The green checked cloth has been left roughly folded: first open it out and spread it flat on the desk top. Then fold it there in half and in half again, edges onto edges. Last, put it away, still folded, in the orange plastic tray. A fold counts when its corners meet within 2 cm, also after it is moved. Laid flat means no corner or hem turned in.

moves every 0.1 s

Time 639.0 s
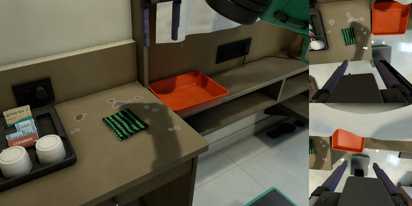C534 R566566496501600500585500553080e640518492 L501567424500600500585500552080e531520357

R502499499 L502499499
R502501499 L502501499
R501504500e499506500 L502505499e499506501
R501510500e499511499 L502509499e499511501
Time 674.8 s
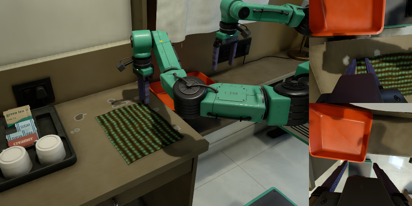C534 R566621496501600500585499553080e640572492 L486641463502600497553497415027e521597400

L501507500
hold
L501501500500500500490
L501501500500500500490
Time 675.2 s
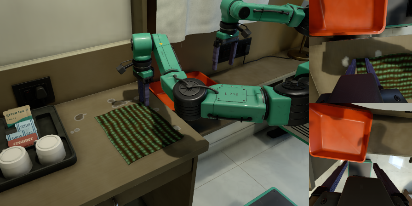C534 R566621496501600500585499553080e640572492 L486643463502600498553497415027e521598400

L501501500500500500490
L501501499499500500490
L502500499499500500491
L501500499500500500495
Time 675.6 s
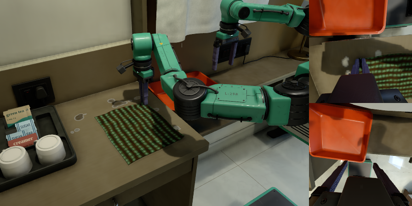C534 R566621496501600500585499553080e640572492 L486643463502600497553497415004e521598400

L501501500
hold
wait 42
L501500500
L501495500
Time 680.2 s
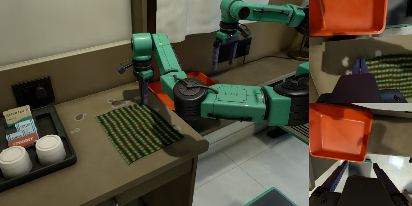C534 R566621496501600500585499553080e640572492 L486643463502600497553497415004e521598400

L501491500
L502491499
L502494499
hold
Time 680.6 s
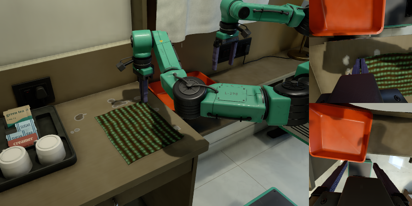C534 R566621496501600500585499553080e640572492 L486640463502600497553497415004e521597400

L501499500
hold
hold
L506490493
L511481485501500501500
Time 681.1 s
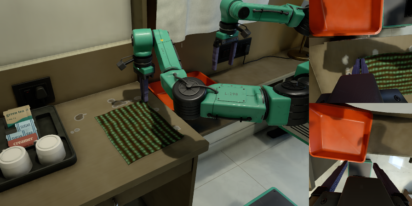C534 R566621496501600500585499553080e640572492 L488638461501600498553497415004e521597399

L515475477502500501500
L517473471502500501500
L520477467502500501500
L522483465
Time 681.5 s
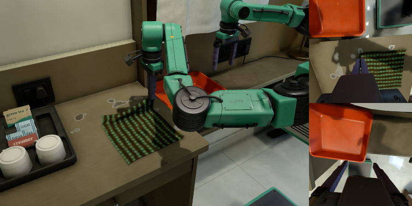C534 R566621496501600500585499553080e640572492 L495628448499600501553502415004e520595384

L523489464500500500500
L524495463
L524502462
L524508463499500498500
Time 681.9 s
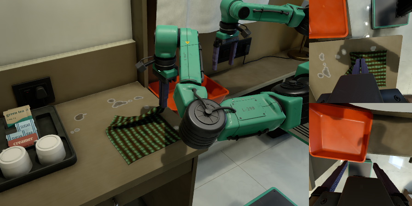C534 R566621496501600500585499553080e640572492 L505627433498600501553502415004e523592366

L522514467
L519518471
L516520476499500499500e515497475
L513522480
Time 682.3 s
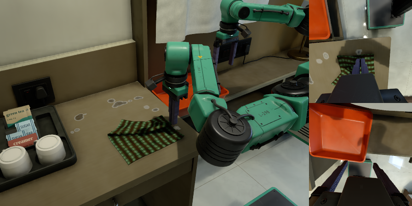C534 R566621496501600500585499553080e640572492 L512636421499600501553501415004e531589351

L510520484
L509516487500500499533
L506508493
hold
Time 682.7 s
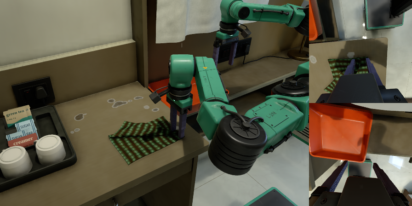C534 R566621496501600500585499553080e640572492 L515642417500600501553500415037e536587345

hold
hold
hold
L501499499
hold
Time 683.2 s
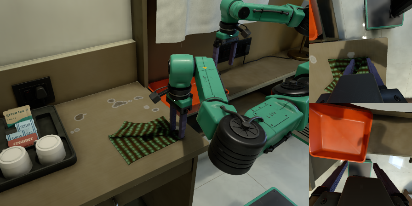C534 R566621496501600500585499553080e640572492 L515642417500600501553500415037e536587345

hold
L506498492
L509495486
L506484487500501500500
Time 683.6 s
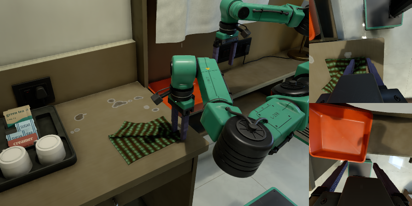C534 R566621496501600500585499553080e640572492 L517641414500600501553501415037e539587342

L497473493499502500496
L480473498499506500500
L464478501500510500495
L456483504500512500500
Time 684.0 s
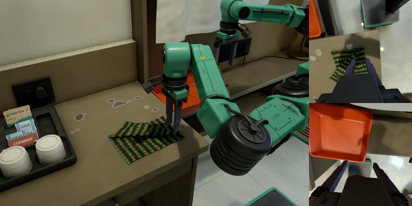C534 R566621496501600500585500553080e640572492 L508630412500600501545500411032e537587345

L454486507500514501505
L455490512500516501500
L455494516500517501510
L456498518499517501500
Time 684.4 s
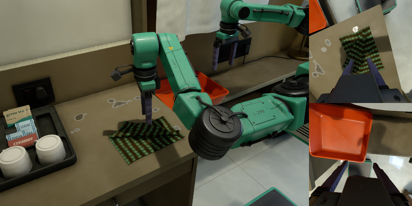C534 R566621496501600500585499553080e640572492 L488626417501600501523500403042e527590358

L459499518499516502500
L468499515500512502500
L479499510500508502500
R502499499 L489499505500505502500
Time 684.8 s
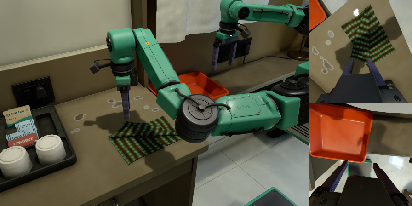C534 R566621496501600500585499553080e640572492 L474626423501600500505500400042e521593373

L496498502500502502503
hold
hold
hold
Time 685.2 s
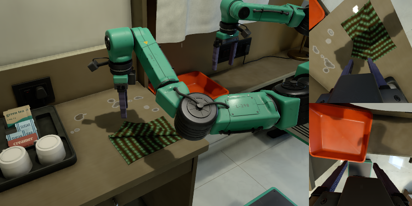C534 R566621496501600500585499553080e640572492 L472626424500600500503500400045e521593374

hold
hold
L501505502500504500496
L500510505499509500490
L500515508499513500500
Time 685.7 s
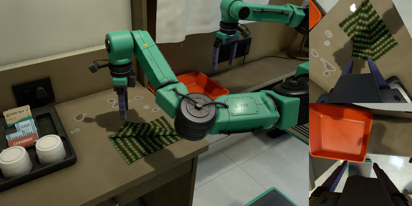C534 R566621496501600500585499553080e640572492 L472629425500600499494499400035e521593374

L500518511499515500485
L500518510498515501500
L500516509499514501500
L501515506499510500500
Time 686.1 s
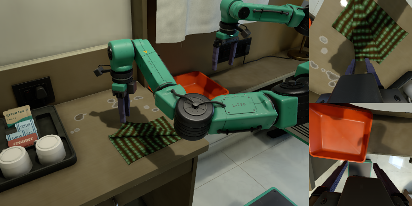C534 R566621496501600500585499553080e640572492 L471637430499600497473497404030e520596377

L501513503500505500500
L501513501500502501500
L501512500
L501507499
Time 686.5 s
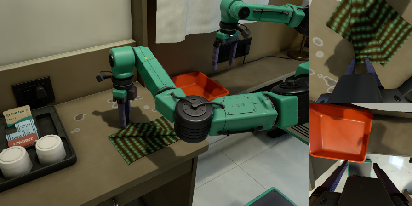C534 R566621496501600500585499553080e640572492 L471643430499600496470496405030e520597377

hold
L501501500500500500497
L501501500500500500490
L501501500500500500490
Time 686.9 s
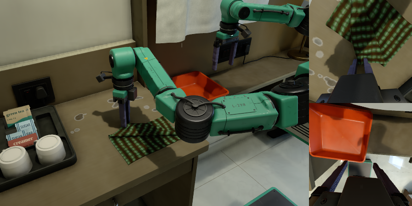C534 R566621496501600500585500553080e640572492 L471643430499600497470497405020e521597377

L501500499500500500490
L501500499500500500490
L501500499500500500495
L501500499500500500495
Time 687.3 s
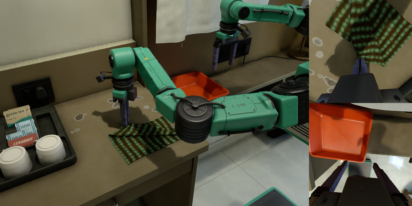C534 R566621496501600500585499553080e640572492 L471643430499600497469497405003e521597377

hold
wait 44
L501495500
L501491500
L502492500
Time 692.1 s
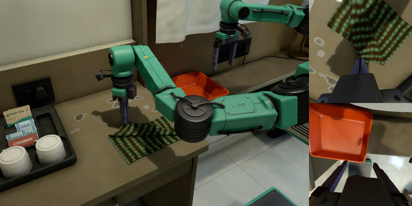C534 R566621496501600500585499553080e640572492 L471641430499600497469497405003e520597377

L502495499
hold
hold
hold
L502490493501495500500
